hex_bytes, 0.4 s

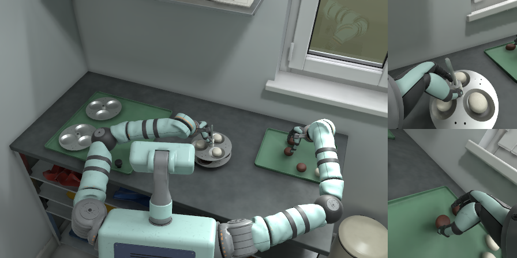R 385 1096 1082, -30 95 -1, -1 0 100, 36, tips 13 6 105, 13 73 106, 6 36 62. L 61 1054 1071, 48 88 -6, -12 0 -99, 9, tips 14 -24 104, 13 -53 106, 6 -38 53. Base. Camera 1155, 0 68 73, 100 0 0

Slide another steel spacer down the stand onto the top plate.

8008008008008008008AF8008008008008008008008008007DE80383D800800800FFF800800800800800800800800800800800800
